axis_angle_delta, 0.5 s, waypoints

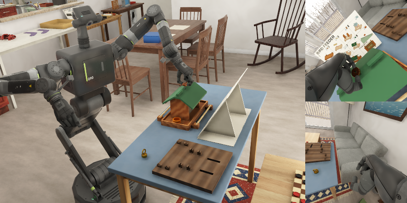R 428 -347 250, 22 35 -91, 92 -38 8, 11, tips 18 29 107, 18 65 108, 7 44 74, -10 40 66, -21 39 60. L 461 339 195, 0 0 -100, -100 -10 0, 14, tips 17 -26 107, 18 -66 108, 6 -44 63, -10 -42 56, -22 -41 51. Base. Camera 1417 -860 860, -64 62 -44, 72 69 -8

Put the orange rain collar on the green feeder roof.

right position: 0.1 0.0 0.0; gripper: 1.1; thumb: 0.0 0.0 0.0; index: 0.0 0.0 0.1; middle: 0.0 0.0 0.0; ring: 0.0 -0.1 0.0; little: 0.0 0.0 -0.1
left position: 0.0 0.0 -1.2; gripper: 0.0; thumb: 0.0 -0.4 -0.2; index: 0.1 0.8 -0.3; middle: 0.0 0.0 0.0; ring: 0.0 0.0 0.0; little: 0.1 0.1 0.1
base: 0.0 0.0 0.0
